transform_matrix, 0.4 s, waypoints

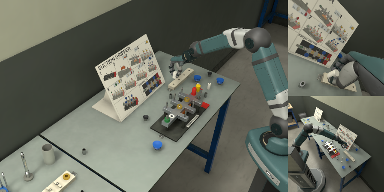R 254 -611 935, 0 -1 -100, 28 -96 1, 15, tips 16 30 124, 23 61 125, 7 60 125. Base. Camera 899 680 1906, -27 -74 -62, -95 31 5
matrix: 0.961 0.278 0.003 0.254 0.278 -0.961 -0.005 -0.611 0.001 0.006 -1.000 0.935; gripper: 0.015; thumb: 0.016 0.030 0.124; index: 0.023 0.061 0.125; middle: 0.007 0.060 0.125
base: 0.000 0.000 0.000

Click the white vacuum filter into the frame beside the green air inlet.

matrix: 0.925 0.380 0.000 0.292 0.380 -0.925 0.000 -0.527 0.000 0.000 -1.000 0.979; gripper: 0.001; thumb: 0.018 0.059 0.112; index: 0.021 0.047 0.120; middle: 0.005 0.045 0.118
